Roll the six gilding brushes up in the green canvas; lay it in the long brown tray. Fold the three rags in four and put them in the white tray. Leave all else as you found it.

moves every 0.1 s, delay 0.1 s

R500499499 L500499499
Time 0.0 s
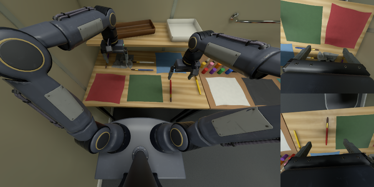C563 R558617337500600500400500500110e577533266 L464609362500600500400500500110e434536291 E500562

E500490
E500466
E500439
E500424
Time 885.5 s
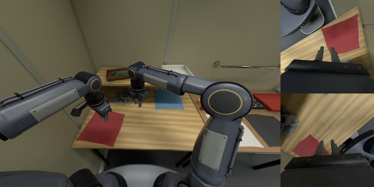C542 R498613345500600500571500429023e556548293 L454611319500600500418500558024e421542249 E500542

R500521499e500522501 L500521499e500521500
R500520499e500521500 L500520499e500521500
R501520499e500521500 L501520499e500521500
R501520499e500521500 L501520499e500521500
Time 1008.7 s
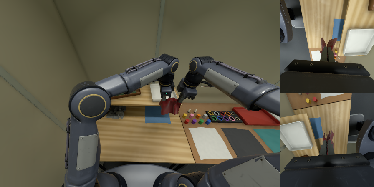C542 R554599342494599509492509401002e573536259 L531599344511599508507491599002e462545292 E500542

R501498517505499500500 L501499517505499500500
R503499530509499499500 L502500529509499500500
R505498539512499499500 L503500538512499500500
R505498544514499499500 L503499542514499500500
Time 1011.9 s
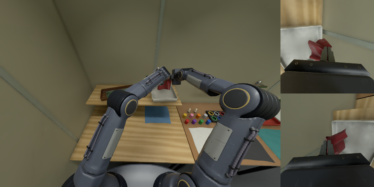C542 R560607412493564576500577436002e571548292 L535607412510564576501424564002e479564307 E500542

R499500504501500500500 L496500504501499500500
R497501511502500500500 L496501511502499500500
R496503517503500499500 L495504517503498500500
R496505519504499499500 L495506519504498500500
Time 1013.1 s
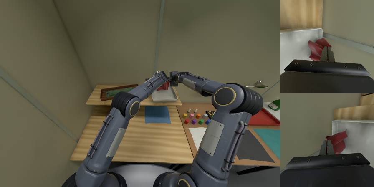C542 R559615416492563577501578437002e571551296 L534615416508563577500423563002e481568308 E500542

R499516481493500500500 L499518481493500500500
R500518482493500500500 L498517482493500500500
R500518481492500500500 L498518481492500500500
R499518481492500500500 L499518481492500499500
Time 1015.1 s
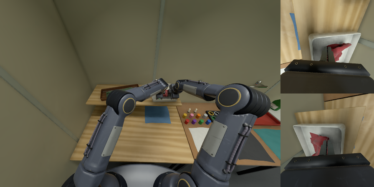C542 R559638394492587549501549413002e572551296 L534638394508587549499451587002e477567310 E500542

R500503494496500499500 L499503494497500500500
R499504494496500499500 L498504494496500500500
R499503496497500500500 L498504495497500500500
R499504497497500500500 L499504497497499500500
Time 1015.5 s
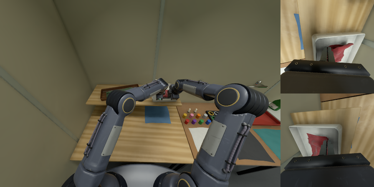C542 R559640392492589544501545410002e572551297 L534640392508589544500455590002e477568311 E500542

R500503497 L499503498
R500502498 L499503498499500500500
R500502499499500500500
R500502499
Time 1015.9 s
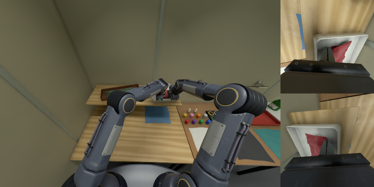C542 R563641389492590543502543410002e577552294 L539642388508590543498457590002e482569308 E500542

hold
hold
R500502499499500499513 L499500500499500500514
hold
R500502500
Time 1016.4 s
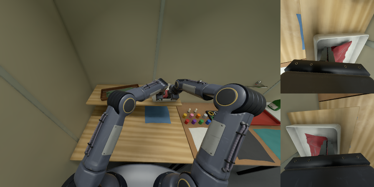C542 R559641392492590542501542409005e572552298 L534642392508590542499458591002e477569312 E500542

L499499499
hold
L499501497500500500500
hold
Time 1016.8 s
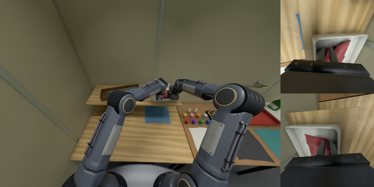C542 R559641392493591542501542409015e572552298 L534641392508590542499457591015e477569312 E500542

L499501498
R499500500
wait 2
R499499499 L499500498
R499497498 L499498497
R499493496500500500500 L499494495499500500500
R499487495 L500488493
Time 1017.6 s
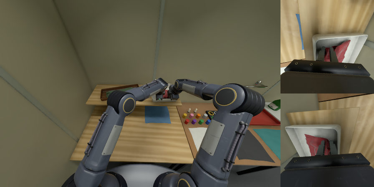C542 R559641392493591541501542409015e572552297 L534641392508590542499458591016e477568311 E500542

R499482494499500500500 L499482493499500499500
R499479494 L499479494498500499500
R500475494498500500500 L497475494498500500500
R501472495498500500500 L497472494498500500500
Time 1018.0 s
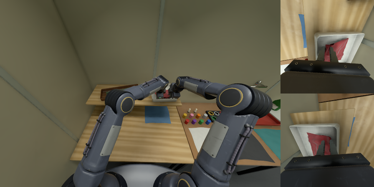C542 R559633390493591540501540409015e572549293 L534633390508591540499460592016e475565310 E500542

R502472495498500500500 L496472495498500500500
R502475496 L496476496
R501482497499500500500 L497482497499500500500
R500487498 L498487497
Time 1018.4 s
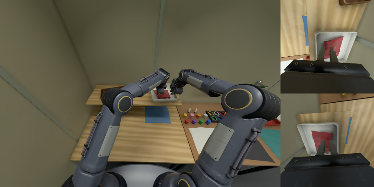C542 R560622389492592538501538408015e572547290 L533623388508592538499462592016e474563308 E500542

hold
R499498499
R499499499
hold
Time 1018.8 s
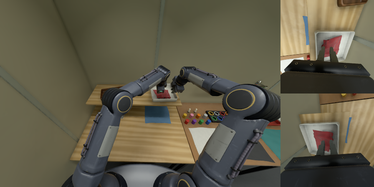C542 R561620388492592537501538407015e572547290 L533620388508592537499463593016e474563308 E500542

R499498498500500500518 L498498498500500500518
R500495492 L497495492
R500491485 L497490485
R501485476 L495484474
R502481468 L492481466
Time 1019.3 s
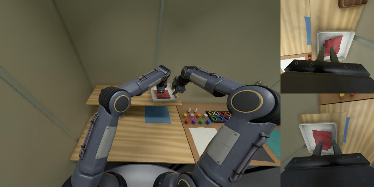C542 R561617382492592537501538407033e573544284 L532617382508592537499463593032e471557304 E500542

R503482463501501499500 L488482462501500501500
R504485460502501498500 L485484460502500502500
R506487459502501497500 L482486459502499503500
R507488460502502497500 L480488460502499503500
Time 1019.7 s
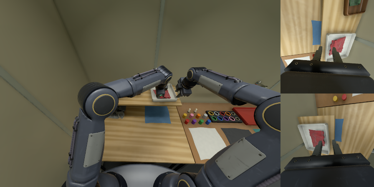C542 R563610366495592540501540408033e574538267 L526610365506591540500460592034e463545292 E500542

R508490461502502498500 L478491462502499503500
R508492463502501498500 L476493465502499503500
R508494468502501498500 L478495470502500503500
R506496475 L482497477501500502500
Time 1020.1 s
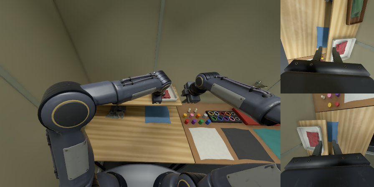C542 R567607351499590543500543410033e575536250 L517607351502590543501457590034e454538281 E500542

R504498482501501499500 L486498484
R502499489 L491499490500499501500
R501499494 L496499494
L498499497
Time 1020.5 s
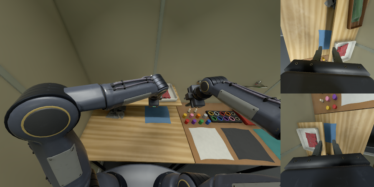C542 R569606346500590544500544410033e575536244 L513607347500590544500456590034e450536277 E500542

hold
hold
R499500499 L499501499
R499503499e500503501 L499503499e498504502
R499507499e500508501 L499508499e498509502
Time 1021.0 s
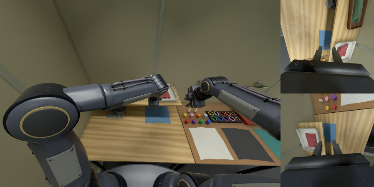C542 R569607346500590544499544410033e575537244 L513607347500590544500456590034e450536278 E500542

R499512499e501513500 L499512499e499513501
R499515499e501517500 L500516498e500517500
R498519499e500520501 L500519499e500520500
R499523499e500521501 L499523499e500521500
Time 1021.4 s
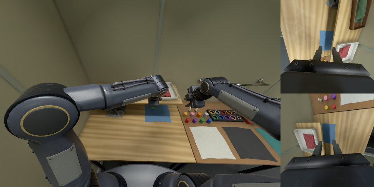C542 R575614351500590544499544410033e581543249 L520614351500590544501456590034e457543283 E500542

R499526499e500521502 L499525499e500522500
R499524498e500521501 L499524499e500521500
R499520498e500520500 L499521499e500521500
R499518499e500520500 L499519499e499520500
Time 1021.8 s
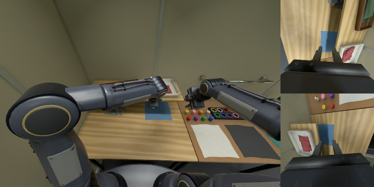C542 R572611345500590544500544410033e578539243 L516612345500590544500456590034e454539277 E500542

R499518499e500521501 L499518499e499521500
R499519499e500521501 L499519499e499521499
R499520499e500521501 L499520499e500521499
R499520499e500521501 L499520499e500521500
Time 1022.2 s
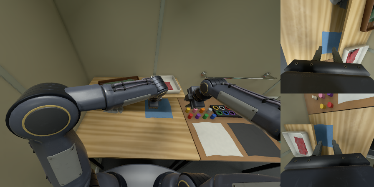C542 R571613350500590544500544410033e578541249 L516613350500590544500456590034e453541281 E500542

R499521499e500521501 L499521499e500521500
R499520499e500521500 L499520499e499521500
R499519499e500521500 L499519498e499521500
R499520499e500521500 L499520499e500521500
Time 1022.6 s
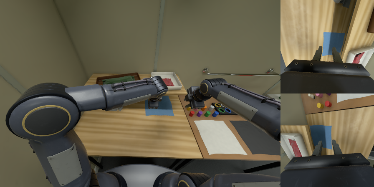C542 R572616348500590544501544410033e579544246 L516616347499590544499456590034e454544278 E500542

R499520499e500521500 L499520499e500521500
R500521499e500521501 L500521499e500521500
R500520499e500521500 L500520499e500521500
R499520499e500521500 L499520499e500521500
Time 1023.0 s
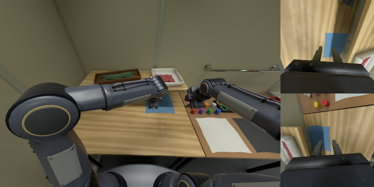C542 R573616348500590544500544410033e580543247 L517616348500590544500456590034e455543280 E500542

R499519499e500521500 L499520499e499521500
R499520499e500521500 L499521499e499521500
R499519499e500521500 L499520499e500520500
R499519499e500520500 L499519499e500520499
